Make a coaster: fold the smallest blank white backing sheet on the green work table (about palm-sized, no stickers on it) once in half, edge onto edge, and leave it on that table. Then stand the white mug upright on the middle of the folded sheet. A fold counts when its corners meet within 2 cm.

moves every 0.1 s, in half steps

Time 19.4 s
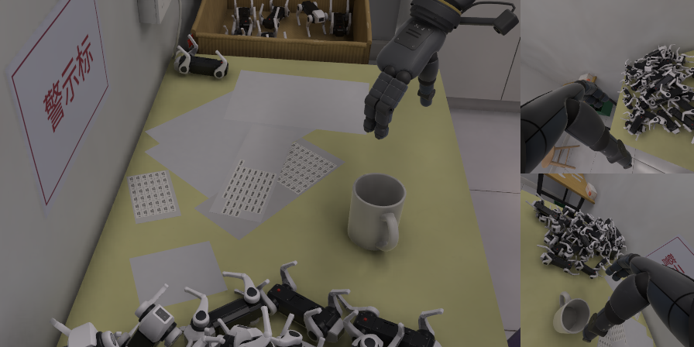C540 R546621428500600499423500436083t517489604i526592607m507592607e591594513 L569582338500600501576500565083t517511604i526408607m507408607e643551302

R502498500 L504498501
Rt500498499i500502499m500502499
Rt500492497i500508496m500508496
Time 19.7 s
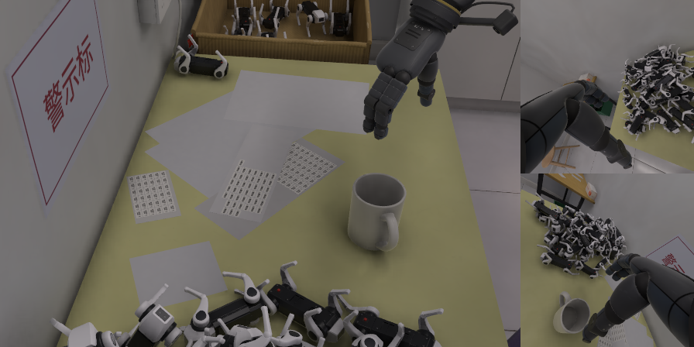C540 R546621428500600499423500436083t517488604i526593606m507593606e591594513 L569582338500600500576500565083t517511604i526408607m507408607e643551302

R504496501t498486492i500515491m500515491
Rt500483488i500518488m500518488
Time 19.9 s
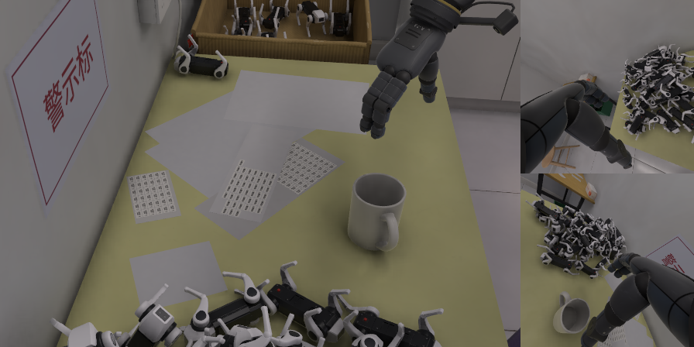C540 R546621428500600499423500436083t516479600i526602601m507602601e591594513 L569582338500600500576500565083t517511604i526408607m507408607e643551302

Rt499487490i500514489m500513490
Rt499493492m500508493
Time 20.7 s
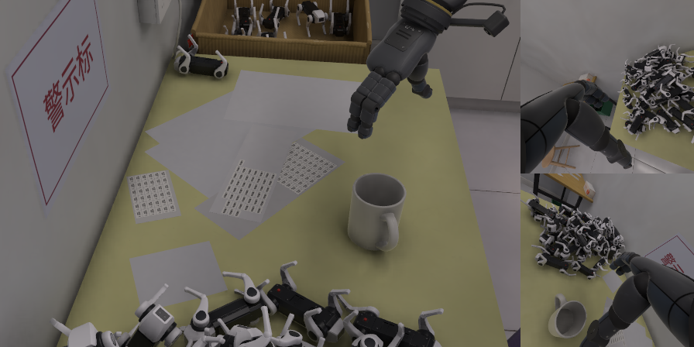C540 R541621427500600499422500437083t517476597i526603600m507603600e588594511 L570582338500600500576500565083t517511604i526408607m507408607e643551302

R432498483500508500500t500507505i500488507m500488507
R418498479500512502500t500504503i500488506m500488506
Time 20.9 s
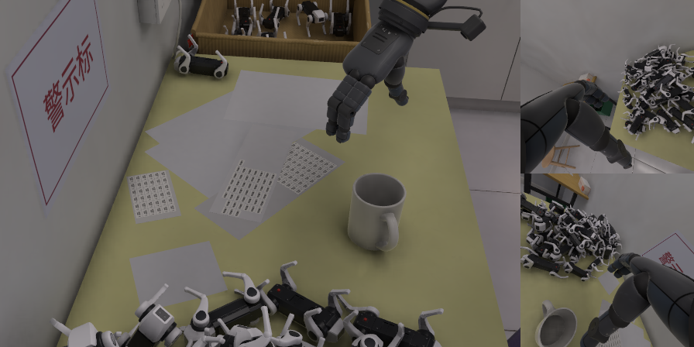C540 R533621425500600500420500440083t517480599i526596604m507596604e583595508 L569582338500600500576500565083t517511604i526408607m507408607e643551302

R412498478500514502500t500504502i500488503m500488503
R408498478500514500500t500505502i500489501m500489501
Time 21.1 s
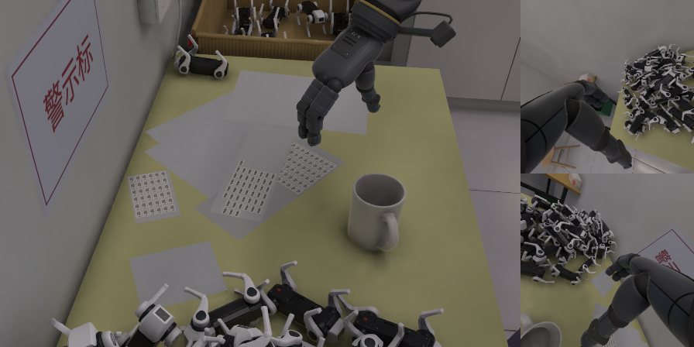C540 R522621423500600500417500444083t517483601i526589606m507589606e577596503 L569582338500600500576500565083t517511604i526408607m507408607e643551302

R406500476500514500500t500508503i500487500m500487500
R404500475500516502500t500507503i500487500m500487500
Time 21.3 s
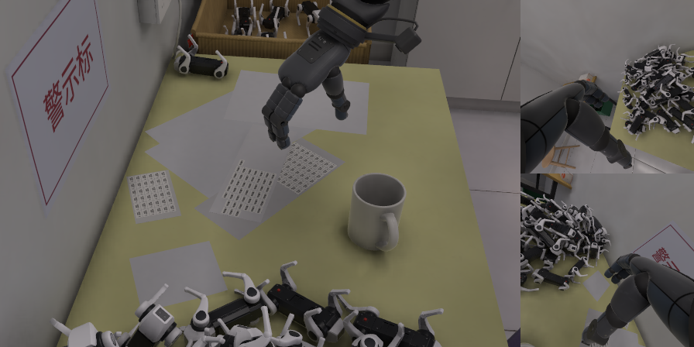C540 R514621420501600500415500448082t517486602i526584606m507584606e571596497 L569582338500600500576500565083t517511604i526408607m507408607e643551302

R406498478500516502500t500509503i500494500m500494500
R406498478500516502500t500508502i500495500m500495500
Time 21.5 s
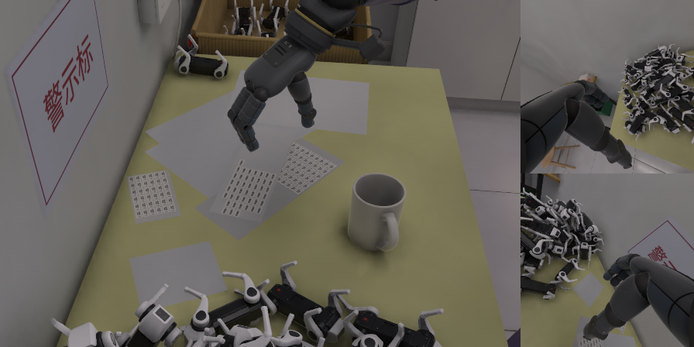C540 R501622417500600500411500454069t517492605i526577606m507577606e566596490 L569582338500600500576500565083t517511604i526408607m507408607e643551302

R406500476502516502500t500507501
R408506476502516502500t500512500
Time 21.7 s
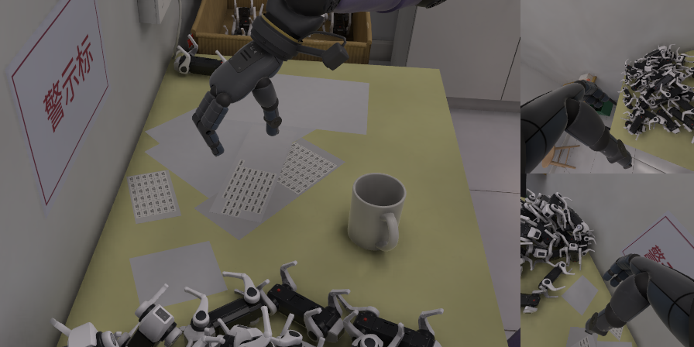C540 R490622414500600500408500460063t517497605i526575606m507575606e561596482 L569582338500600500576500565083t517511604i526408607m507408607e643551302

R408514478500514502500t500507501i500496500m500498500
R416528481500512500500t501518501i500487499m500493500
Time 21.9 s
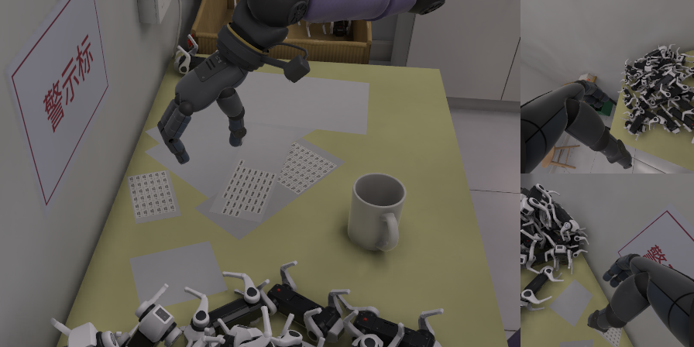C540 R479624412500600500406500465055t517503606i526574606m507574606e557595474 L569582338500600500576500565083t517511604i526408607m507408607e643551302

R426542482500510500500t500505500i500497500m500498500
R445552487500506502500t501516499i500491499m500496500
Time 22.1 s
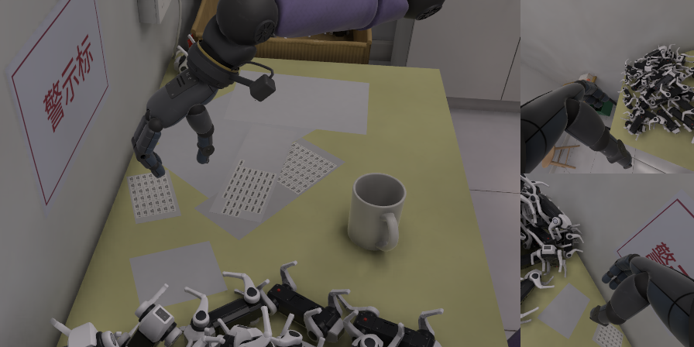C540 R472629410501600500405501468044t517510606i526569606m507569606e554593466 L569582338500600500576500565083t517511604i526408607m507408607e643551302

R469558492t500497499i500505500m500505500
R486554498
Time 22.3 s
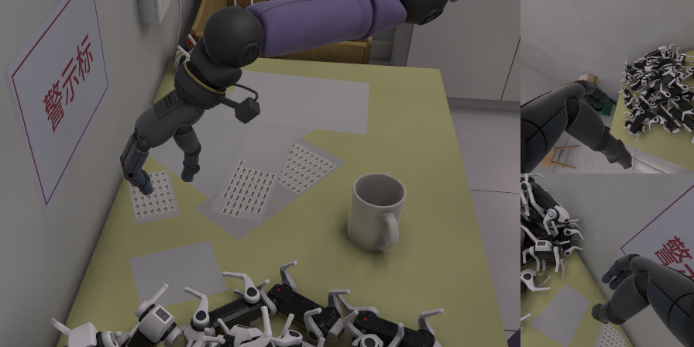C540 R468636409500600500405500468042t517513606i526570606m507570606e553593461 L569582338500600500576500565083t517511604i526408607m507408607e643551302

R498546500
R502530500
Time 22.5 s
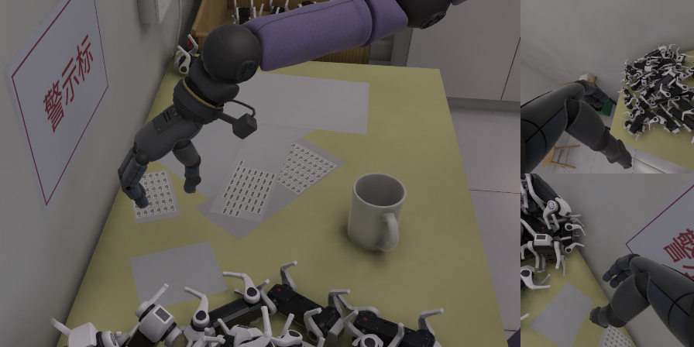C540 R468641409500600500405500468050t517508605i526573606m507573606e553593459 L569582338500600500576500565083t517511604i526408607m507408607e643551302

R504510501
hold
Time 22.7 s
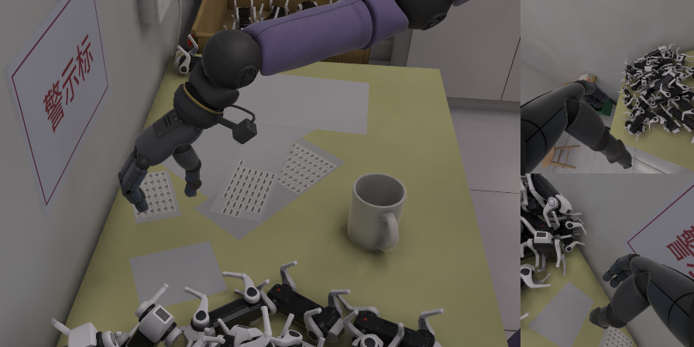C540 R468642409500600500405500468051t517507605i526574606m507574606e553593459 L569582338500600500576500565083t517511604i526408607m507408607e643551302

hold
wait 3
R506494501
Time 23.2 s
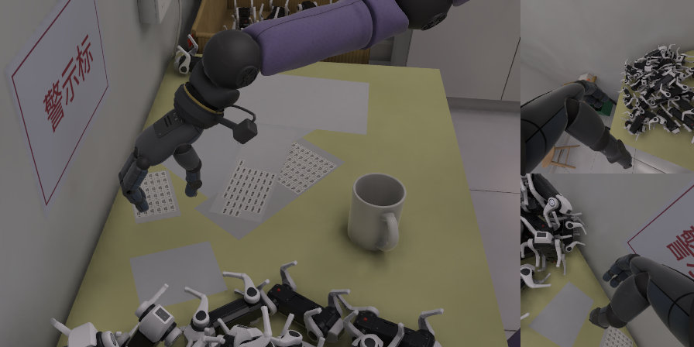C540 R468642409500600500405500468051t517507605i526574606m507574606e554593459 L569582338500600500576500565083t517511604i526408607m507408607e643551302

hold
R504494501
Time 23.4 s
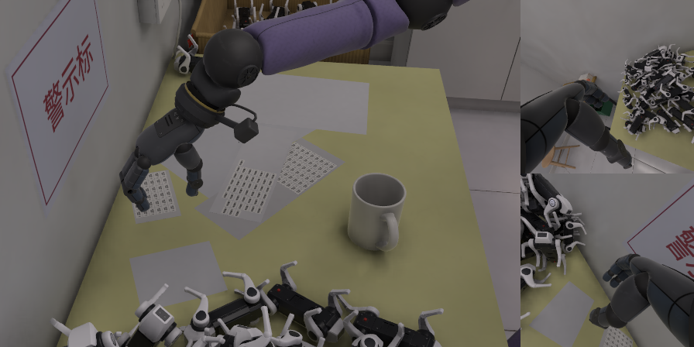C540 R468641409500600500405500468051t517507605i526574606m507574606e554594459 L569582338500600500576500565083t517511604i526408607m507408607e643551302

hold
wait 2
R504504501e501510494 L502506500e497530504
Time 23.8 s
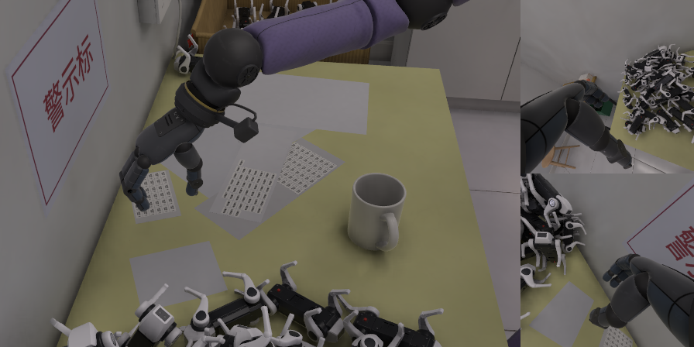C540 R468641409500600500405500468051t517507605i526574606m507574606e554594459 L569582338500600500576500565083t517511604i526408607m507408607e643551302

R504520501e501528490 L502520500e494574511
R504538499e502544488 L502538498e492600515
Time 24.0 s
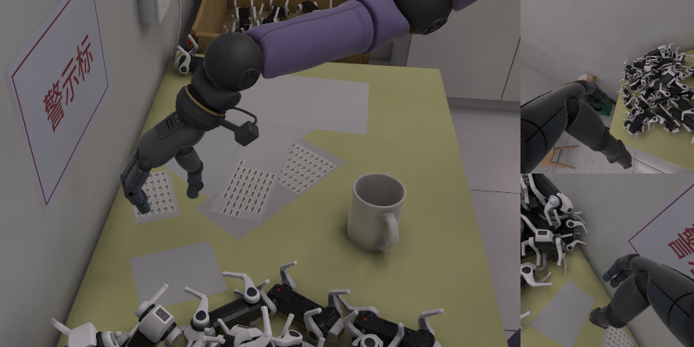C540 R468644409500600500405500468051t517507605i526574606m507574606e554597459 L569585338500600501576500565083t517511604i526408607m507408607e643559303

R502546500e502550488 L502546498e492606517
R502546500e502552488 L502548500e493604521
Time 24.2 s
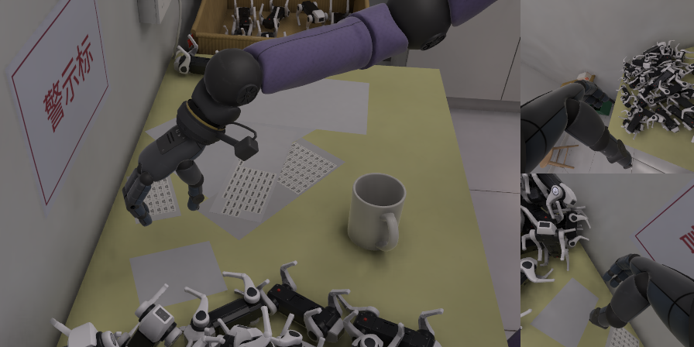C540 R468650409500600500405500468051t517507605i526574606m507574606e555602458 L569590338500600501576499565083t517511604i526408607m507408607e642570305

R502538500e501548490 L504540501e491594521
R504526501e501546494 L506528501e489584523
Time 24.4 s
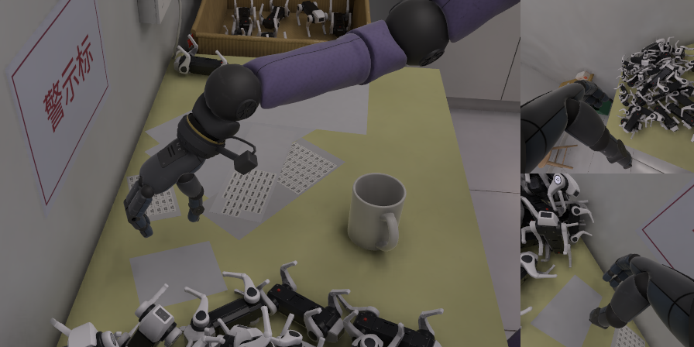C540 R468655409500600500405500468051t517507605i526574606m507574606e555608457 L569595338500600501576499565083t517511604i526408607m507408607e641581308

R504510501e499536496 Le487566524
L504500503
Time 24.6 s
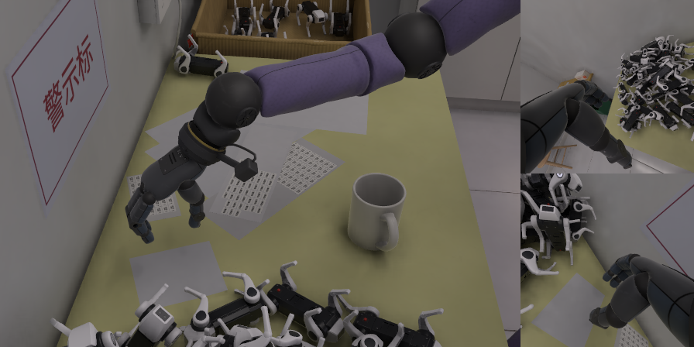C540 R468656409500600500405500468051t517507605i526574606m507574606e555613457 L569597338500600501576499565083t517511604i526408607m507408607e640589310

hold
hold
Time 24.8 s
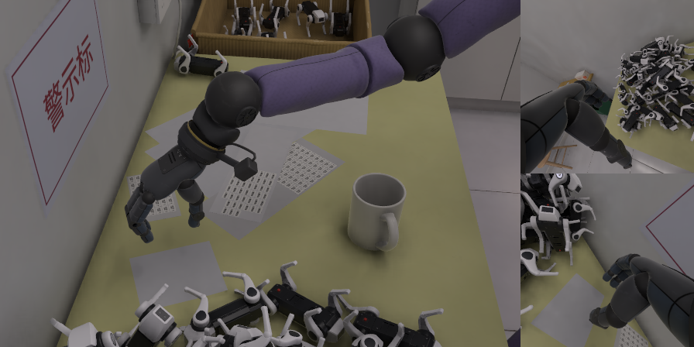C540 R468656409500600500405500468051t517507605i526574606m507574606e555613457 L569597338500600501576499565083t517511604i526408607m507408607e639589311

hold
R504516499
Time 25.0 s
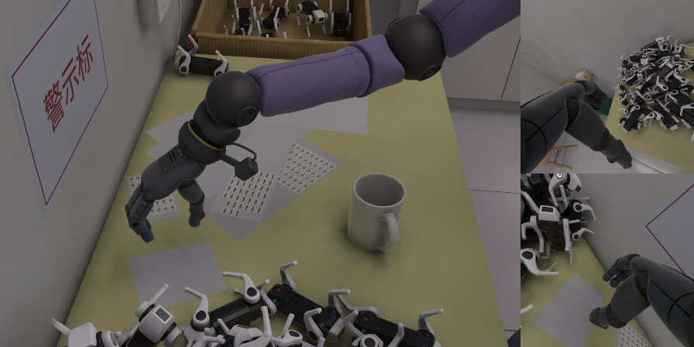C540 R468656409500600500405500468051t517507605i526574606m507574606e555613457 L569597338500600500576500565083t517511604i526408607m507408607e639589311

R506536497
R509550495
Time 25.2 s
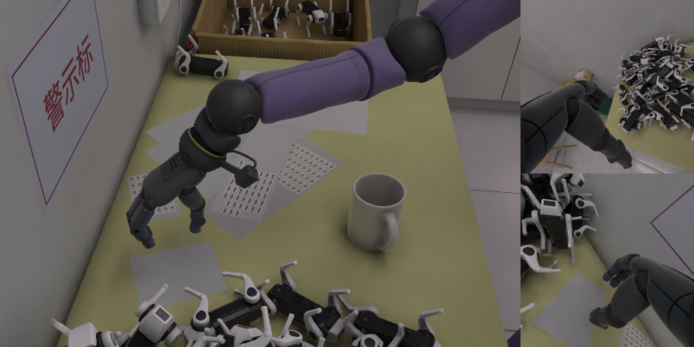C540 R469660409500600500405500468051t517507605i526574606m507574606e556613456 L569597338500600500576499565083t517511604i526408607m507408607e639589311

R509556495
R506552497
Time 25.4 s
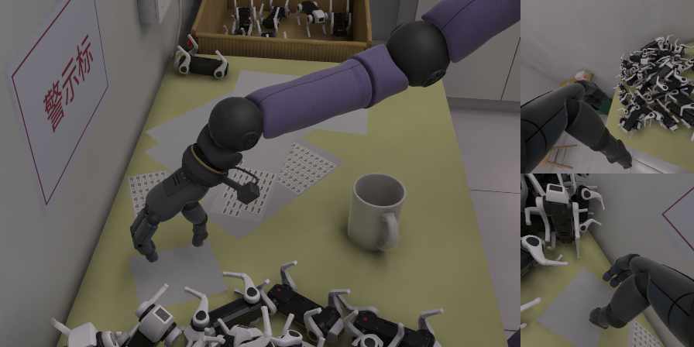C540 R469667408500600500405500468051t517507605i526574606m507574606e556614454 L569597338500600500576499565083t517511604i526408607m507408607e639589311

R506544499
R506534499
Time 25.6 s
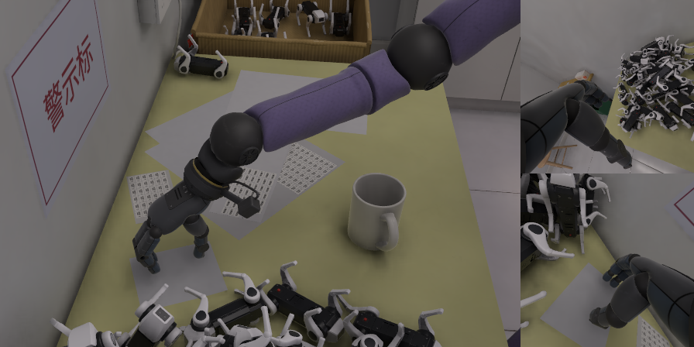C540 R469672408500600500405500468051t517507605i526574606m507574606e556614452 L569597338500600500576499565083t517511604i526408607m507408607e639589311

R504524501
R502510500
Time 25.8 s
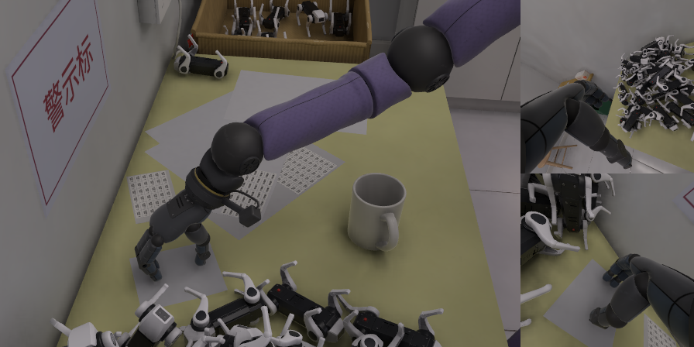C540 R470676408500600500405500468051t517507605i526574606m507574606e556614451 L569597338500600500576499565083t517511604i526408607m507408607e639589311

hold
hold
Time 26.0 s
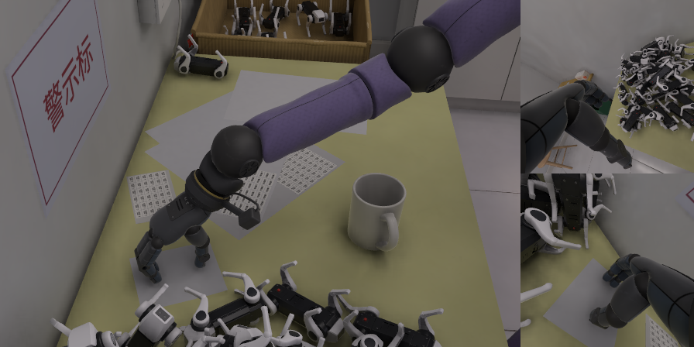C540 R469676408500600500405500468051t517507605i526574606m507574606e556614451 L569597338500600500576499565083t517511604i526408607m507408607e639589311

hold
R504500501
R504508499
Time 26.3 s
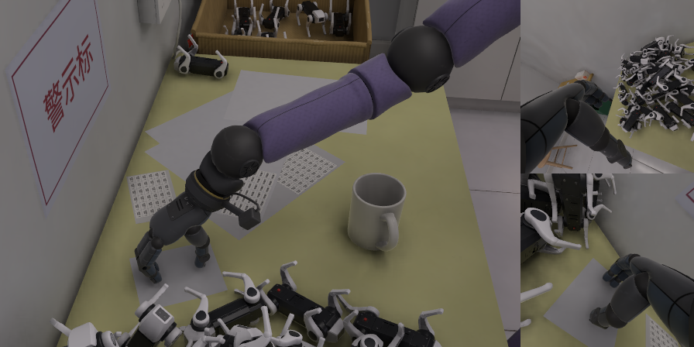C540 R469676408500600500405500468051t517507605i526574606m507574606e556614450 L569597338500600500576499565083t517511604i526408607m507408607e639589311

R504510499
R504504499
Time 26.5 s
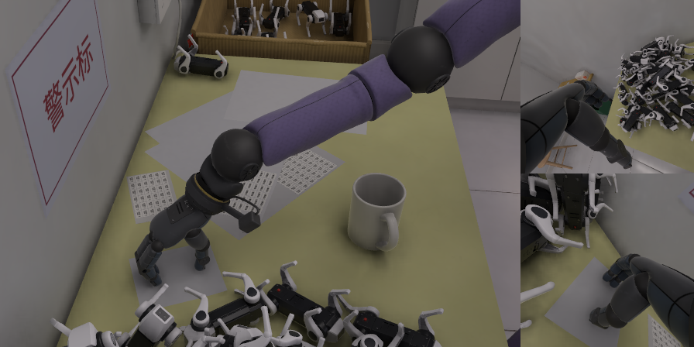C540 R469677408500600500405499468051t517507605i526573606m507573606e556613449 L569597338500600500576500565083t517511604i526408607m507408607e639589311

R504506501i500501501
hold
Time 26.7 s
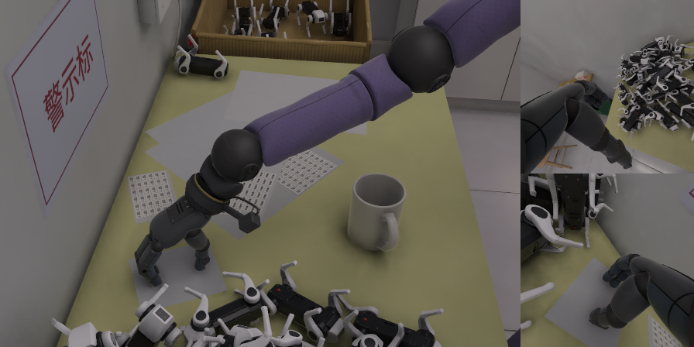C540 R469677408499600500405499468051t517506605i526573606m507573606e556613449 L570597338500600500576500565083t517511604i526408607m507408607e639589311

R506504503t500500501
hold
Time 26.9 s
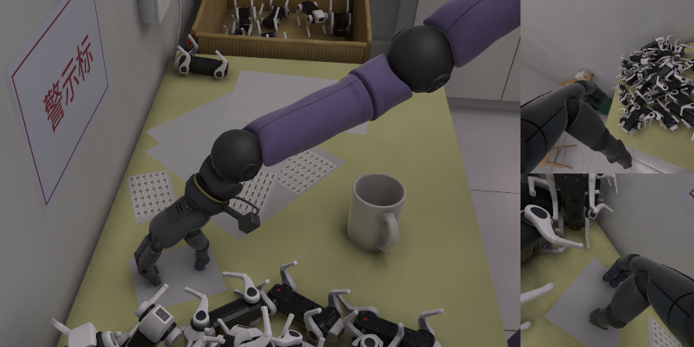C540 R469677408499600500405499468051t517506605i526573606m507573606e556613449 L570597338500600500576499565083t517511604i526408607m507408607e639589311

Ri500502501
Rm500501500
hold
Rt500503499i500495500m500495500
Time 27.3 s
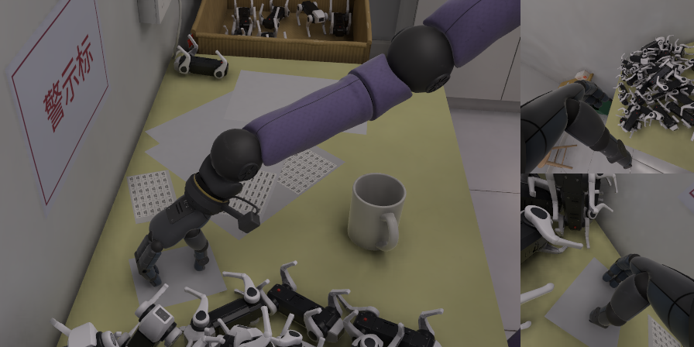C540 R469677408500600500405500468051t517507606i526573606m507573606e556613449 L570597338500600500576499565083t517511604i526408607m507408607e639589311

R506504503
hold
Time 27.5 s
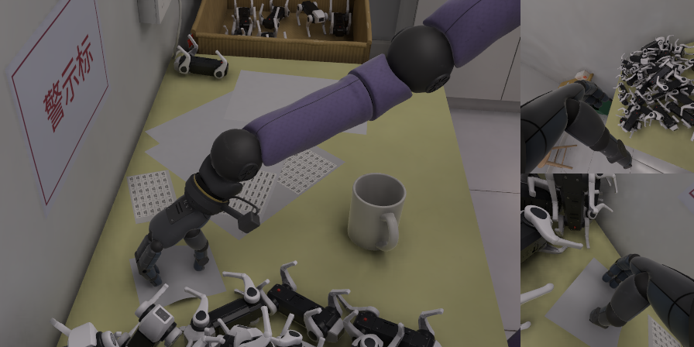C540 R469677408499600500405499468047t517508605i526571606m507571606e556613449 L569597338500600500576499565083t517511604i526408607m507408607e639589311

Rt500505500i500496500m500496500
R508502503i500498500m500499500
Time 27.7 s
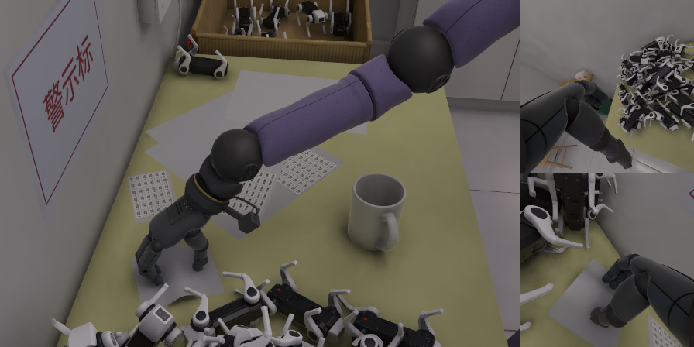C540 R469677408499600499405499468044t517509605i526569606m507569606e556613449 L569597338500600500576499565083t517511604i526408607m507408607e639589311

Rt500508500i500495500m500498500
Rt501510499i500494499m500497499
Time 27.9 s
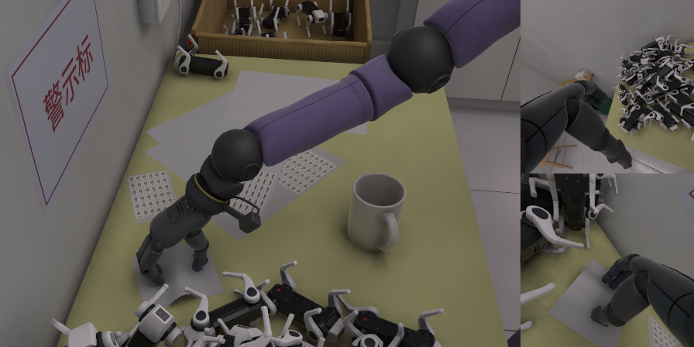C540 R469677408499600500405499468041t517511605i526569606m507569606e556613449 L569597338500600500576499565083t517511604i526408607m507408607e639589311

Ri500494499
R504504503t501508499i500494499m500497500
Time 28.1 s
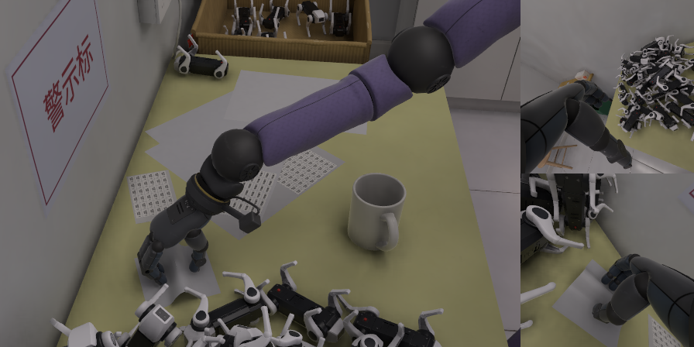C540 R469677408500600500405500468033t517516605i526566606m507566606e556613449 L569597338500600500576499565083t517511604i526408607m507408607e639589311

Rt500506499i500494499m500497500
Rt500506500
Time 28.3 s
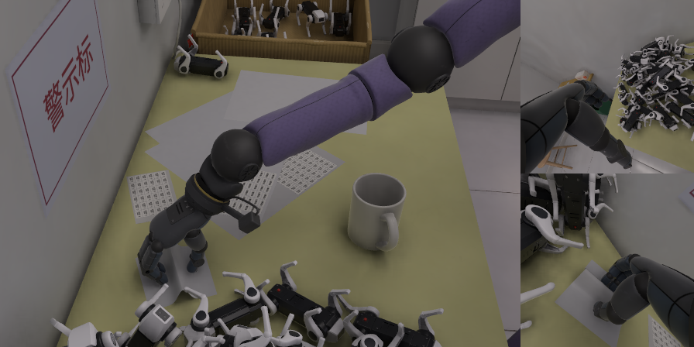C540 R469677408500600500405500468028t517519604i526563606m507563606e556613449 L570597338500600500576499565083t517511604i526408607m507408607e639589311

Rt500505500i500495500m500498501
R506502503i500495500m500498501
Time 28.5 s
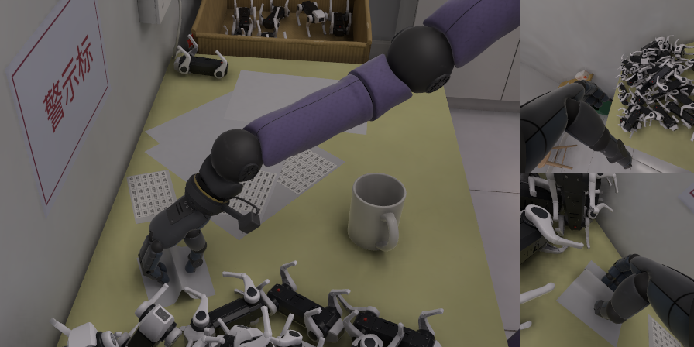C540 R469677408500600500405500468025t517521604i526562605m507562605e556613449 L569597338500600500576499565083t517511604i526408607m507408607e639589311

Rt500505499m500498500
Rt500505499i500495499m500498500
